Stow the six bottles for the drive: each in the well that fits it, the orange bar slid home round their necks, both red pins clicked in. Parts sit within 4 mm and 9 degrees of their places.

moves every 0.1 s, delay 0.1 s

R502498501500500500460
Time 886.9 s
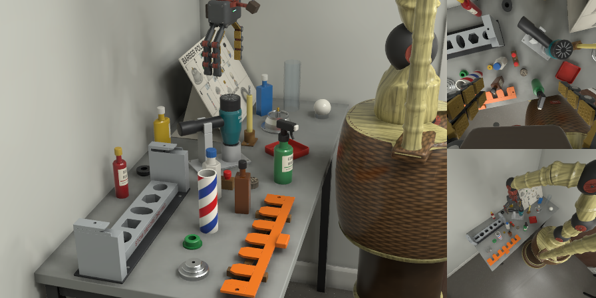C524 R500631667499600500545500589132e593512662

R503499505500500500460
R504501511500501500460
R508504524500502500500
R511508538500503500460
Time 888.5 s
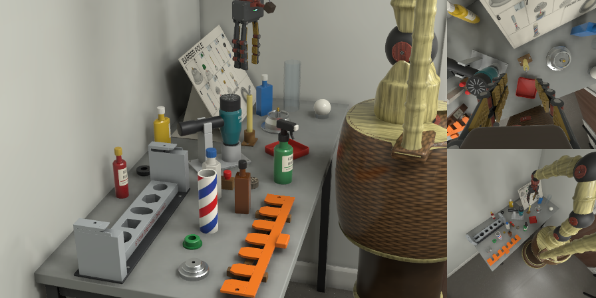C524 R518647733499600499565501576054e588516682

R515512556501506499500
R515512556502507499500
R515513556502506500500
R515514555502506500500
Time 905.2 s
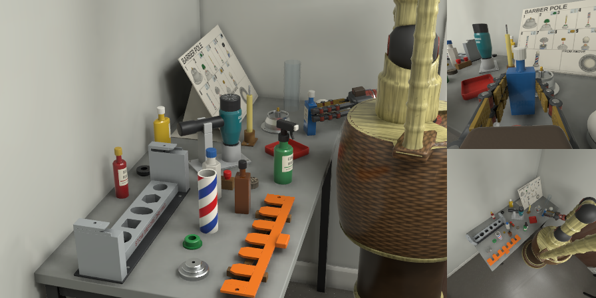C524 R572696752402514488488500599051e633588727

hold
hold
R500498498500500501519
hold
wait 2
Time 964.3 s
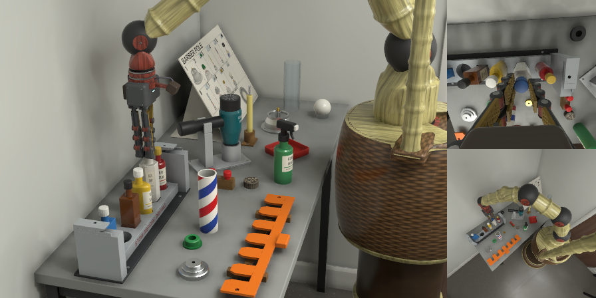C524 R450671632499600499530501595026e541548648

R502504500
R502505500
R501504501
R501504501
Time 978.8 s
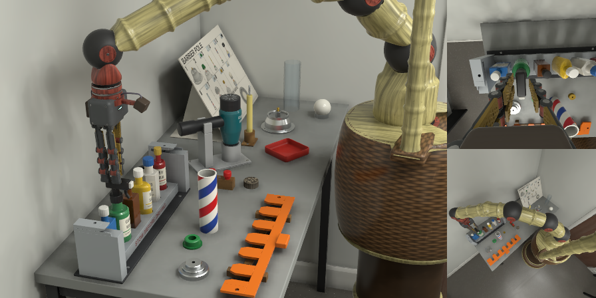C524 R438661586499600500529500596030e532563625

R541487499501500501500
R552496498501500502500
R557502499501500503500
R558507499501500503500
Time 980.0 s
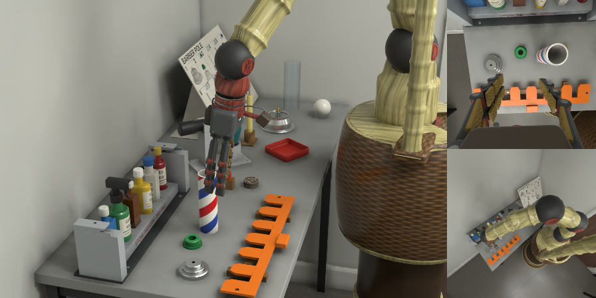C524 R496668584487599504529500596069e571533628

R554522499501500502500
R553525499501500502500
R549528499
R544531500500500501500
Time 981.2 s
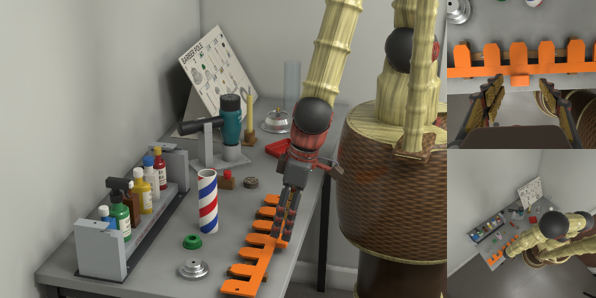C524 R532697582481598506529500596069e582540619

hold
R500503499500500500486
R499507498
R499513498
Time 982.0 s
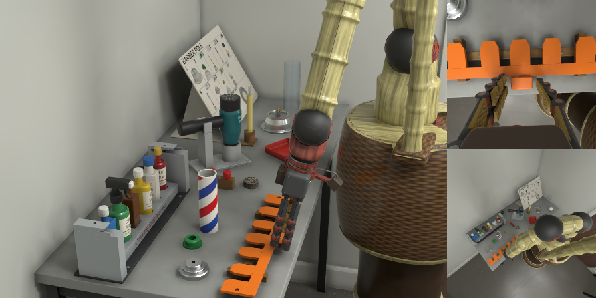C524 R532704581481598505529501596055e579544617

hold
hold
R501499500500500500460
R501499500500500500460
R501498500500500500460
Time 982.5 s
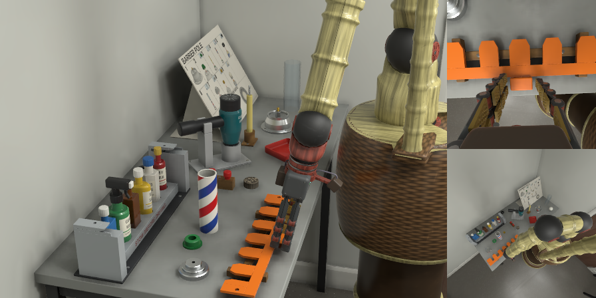C524 R532704581481598505529501596055e579545616

hold
R501498501500500500460
R501499500500500500460
R501499500500500500490
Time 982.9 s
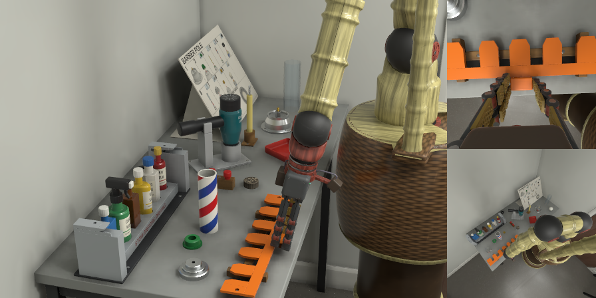C524 R532704581481598505529501596044e579545616

R502499500500500500490
R502499501500500500490
hold
R501499501
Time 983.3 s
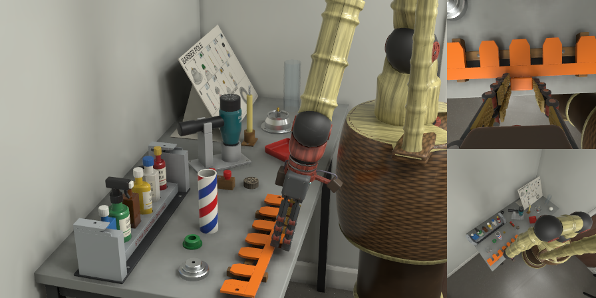C524 R532704581481598505529501596043e579545616

hold
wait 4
R501492500
R501482500
R499465500
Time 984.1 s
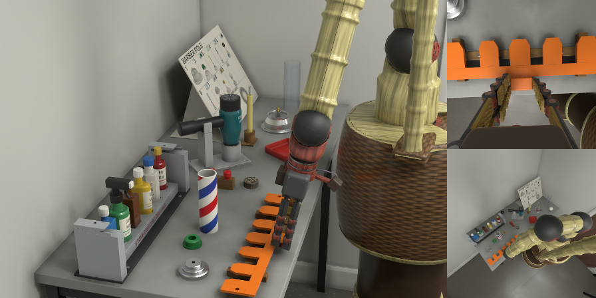C524 R532703581481598505529501596043e579545616

R498452502
R493444503
R488443505
R480447506
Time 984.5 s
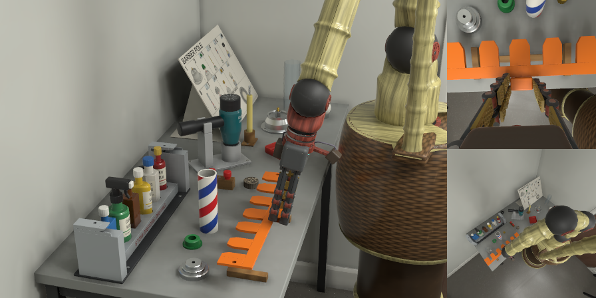C524 R530685582481598504529501596043e585534624

R474452507
R467460510
R462465512
R456472514
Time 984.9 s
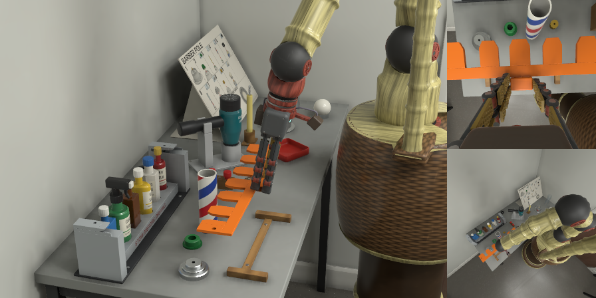C524 R519668586482598505529501596043e587527632

R453478515
R450484517
R447486517
R446489517
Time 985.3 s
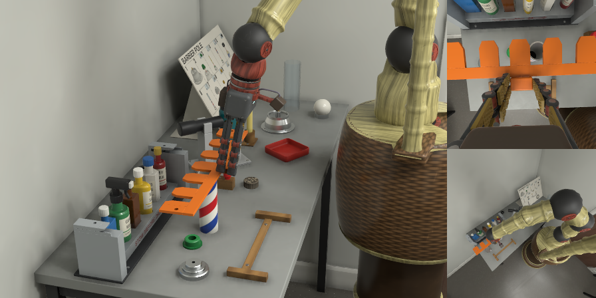C524 R499660592482598505529500596043e581527634

R448492517
R455499516
R463504513
R478513508
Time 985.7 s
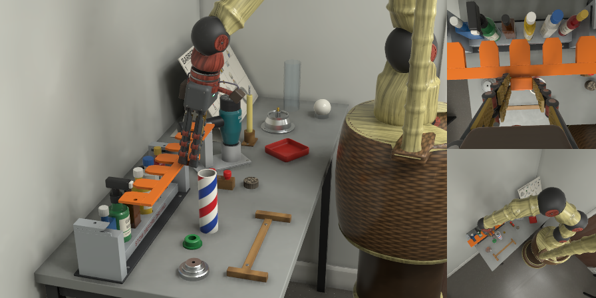C524 R479659598482598505529500596043e569530635

R490518503
R500518501
R502512500
R502506500
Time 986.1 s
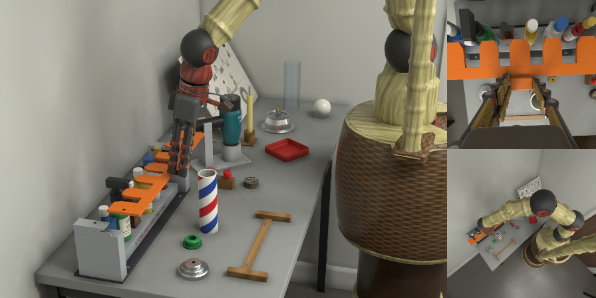C524 R474666599481598505529500596043e563535633

R502502501
hold
R502497501500500501500
hold
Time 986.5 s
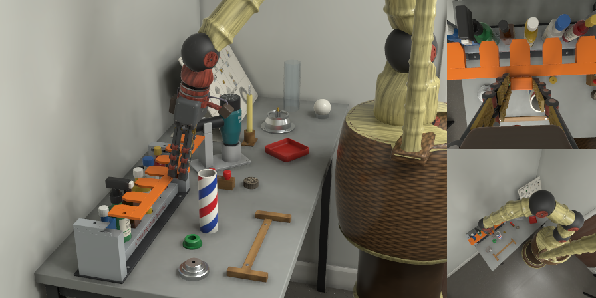C524 R474667600481598505529500596043e562536633

hold
R501499499
R501500499
R501502499
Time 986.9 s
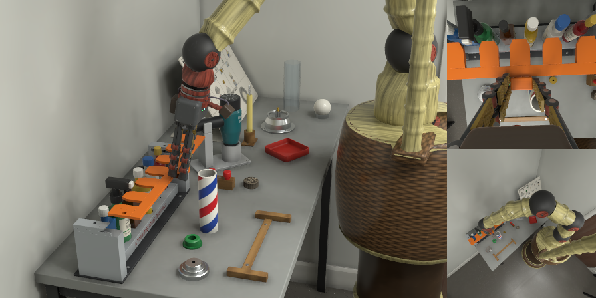C524 R474668599481598505529501596043e563536633

R501502500
R502503500
R501502500
R502503501
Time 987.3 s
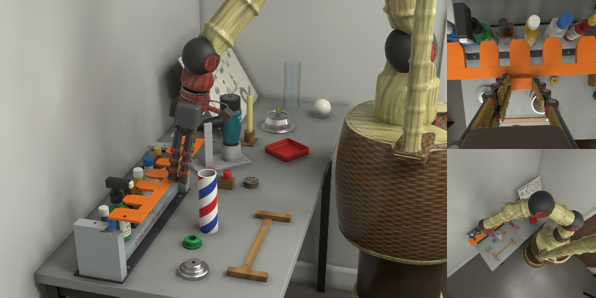C524 R474670599481598505529501596043e562537633

R501502501
R502503501
R501503500
R501503500
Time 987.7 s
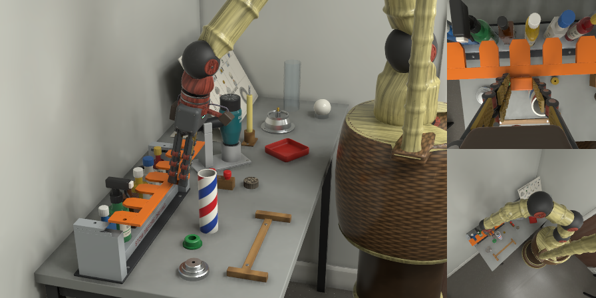C524 R474672599481598505529501596043e561537632

R501503500
R502503501
R502503501
R501503501
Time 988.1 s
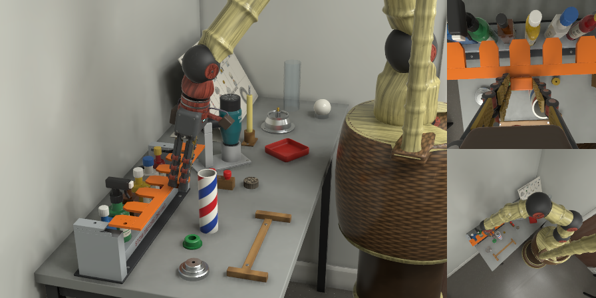C524 R474674599481598505529501596043e560539632

R501503500
R501503500
R502503500
R502503501
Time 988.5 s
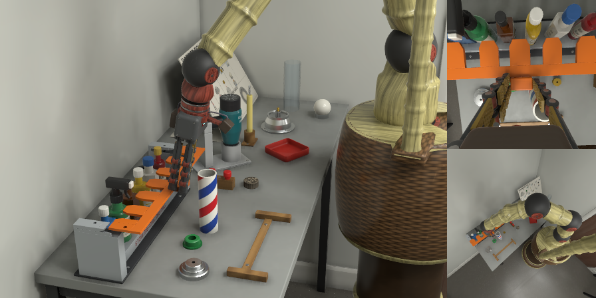C524 R474676599481598505529501596043e559540631

R502503501
R499501501
R497499501
R496498502
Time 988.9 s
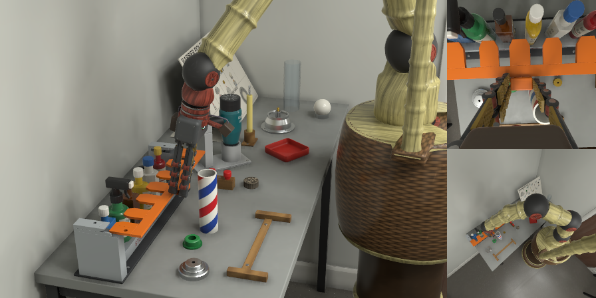C524 R473678599481598505529501596043e558541631

R496497503
R496498503
R495497502
R495498502
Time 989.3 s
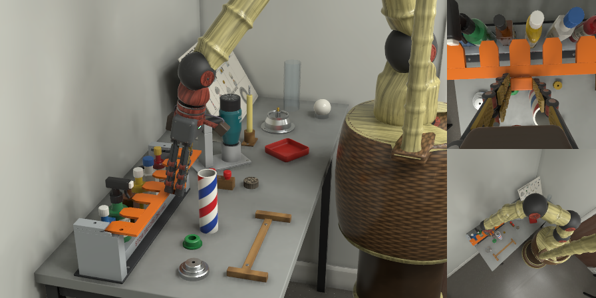C524 R471678600481598505529501596043e557541631

R495497502
R496498502
R496498502
R496498503
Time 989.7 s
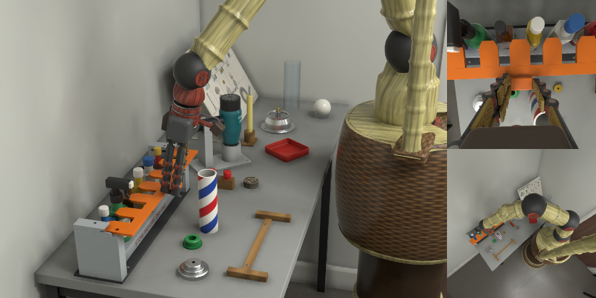C524 R469678601481598505529501596043e555542631

R495498503
R496498502
R495498502
R495497502
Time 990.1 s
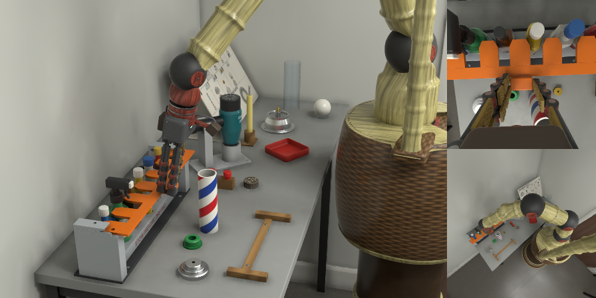C524 R466678601481598505529500596043e554543631

R495497502
R496497502
R496497502
R495497503
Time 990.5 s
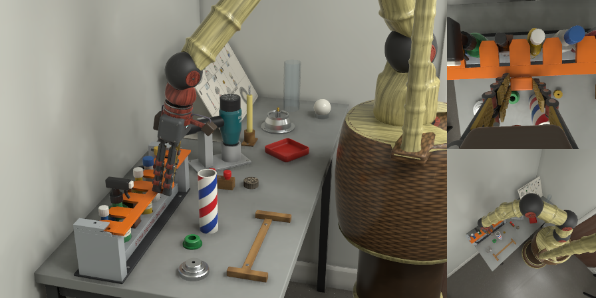C524 R464678602481598505529501596043e553544632

R495498503
R495498502
R496497502
R496497502
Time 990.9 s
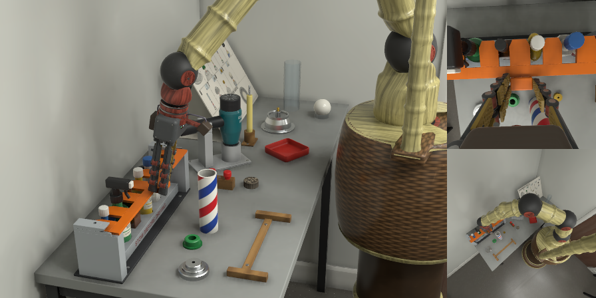C524 R461678603481598505529501596043e551545632

R496498502
R495498502
R495497502
R496497503
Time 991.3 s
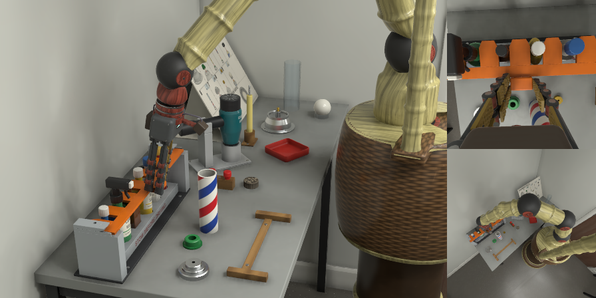C524 R459678604481598505529500596043e550546632

R496497502
R496497502
R495497502
R495497503
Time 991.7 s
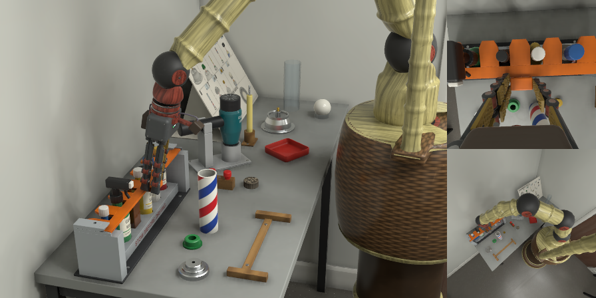C524 R457678604481598505529501596043e548547632

R495498503
R501498501
hold
hold
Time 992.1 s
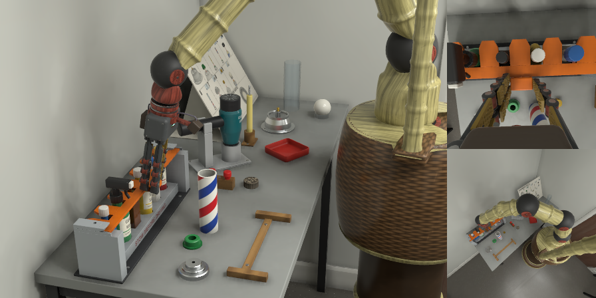C524 R457678604481598505529500596043e547547632

R501497500
hold
hold
R501497500500500500512
hold
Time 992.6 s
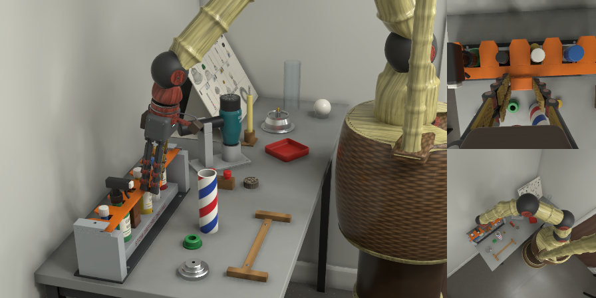C524 R457678604481598505529500596043e548547632

R501497501500500501500
hold
hold
hold
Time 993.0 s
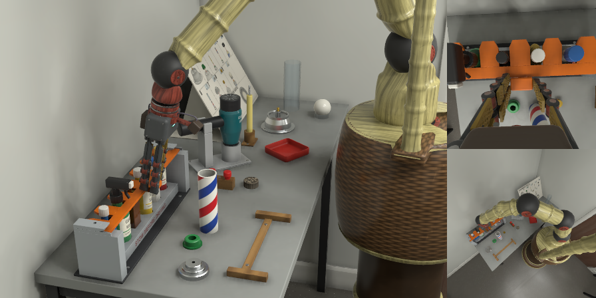C524 R456678604480598505529501596047e548547632

R502499500
hold
R502498500
R503492500
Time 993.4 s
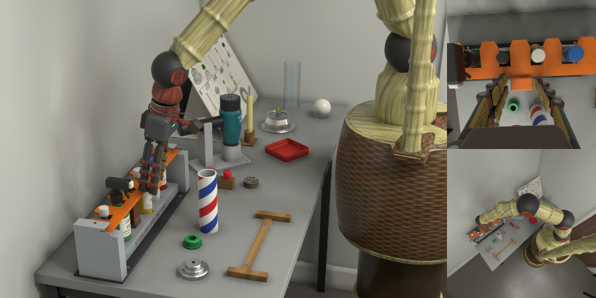C524 R456678604480598505529501596055e548547632

R504484500
R506474500
R509470502500500500489
R512476511500500499500
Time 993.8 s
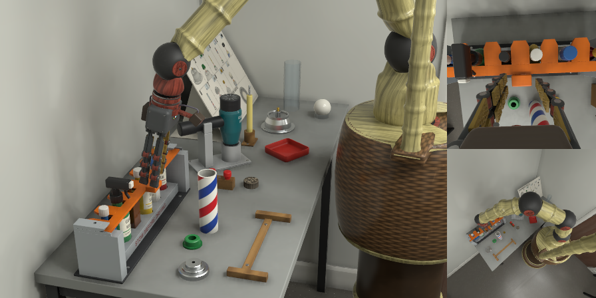C524 R458672604480598505529501596055e551544633

R515486522500500498500
R521494537499500496500
R525495546499500496500
R528495552499500495500
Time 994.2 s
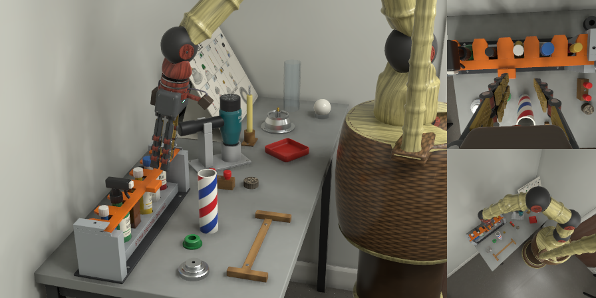C524 R463667612482598505529501596049e556538638

R529496553499501494500
R529497553499501493500
R529499552499500493500
R528502552499500494500
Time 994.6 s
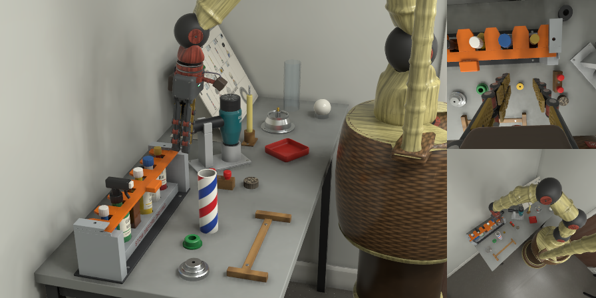C524 R475666635490600502529501596044e562532649

R528507551499500494500
R525514546499500495500
R522522541500500496500
R518530531500501497500
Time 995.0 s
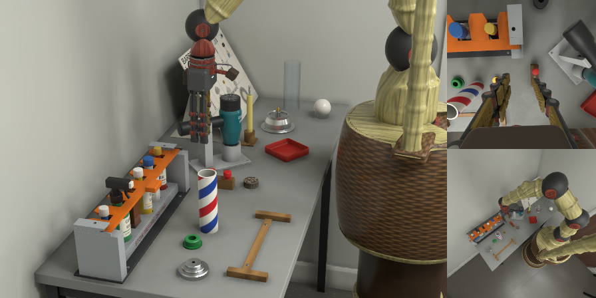C524 R485670655497600500529501596044e565530657

R513535522
R508537513
R505536507
R503527502
